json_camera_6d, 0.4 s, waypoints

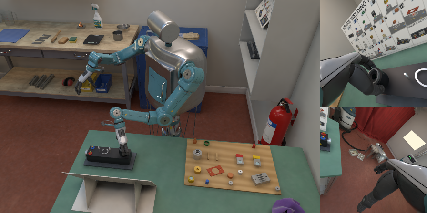R -489 -113 1772, 1 77 64, -83 37 -43, 96, tips 15 -12 123, 21 106 124, 4 106 125. L -215 251 1545, 2 77 64, -42 -57 70, 53, tips 15 -13 124, 24 -81 125, 6 -81 125. Base. Camera 1283, -1 -77 -64
{"right": {"position": [-0.489, -0.113, 1.772], "rotation": [0.564, 0.520, -0.641, -0.826, 0.368, -0.428], "gripper": 0.096, "thumb": [0.015, -0.012, 0.123], "index": [0.021, 0.106, 0.124], "middle": [0.004, 0.106, 0.125]}, "left": {"position": [-0.215, 0.251, 1.545], "rotation": [-0.907, 0.281, -0.315, -0.421, -0.572, 0.704], "gripper": 0.053, "thumb": [0.015, -0.013, 0.124], "index": [0.024, -0.081, 0.125], "middle": [0.006, -0.081, 0.125]}, "base": [0.000, 0.000, 0.000]}

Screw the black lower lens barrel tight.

{"right": {"position": [-0.489, -0.113, 1.772], "rotation": [0.564, 0.520, -0.642, -0.826, 0.368, -0.427], "gripper": 0.096, "thumb": [0.015, -0.012, 0.123], "index": [0.021, 0.106, 0.124], "middle": [0.004, 0.106, 0.125]}, "left": {"position": [-0.216, 0.249, 1.546], "rotation": [-0.908, 0.281, -0.311, -0.419, -0.573, 0.704], "gripper": 0.053, "thumb": [0.015, -0.013, 0.125], "index": [0.024, -0.081, 0.125], "middle": [0.006, -0.080, 0.125]}, "base": [0.000, 0.000, 0.000]}
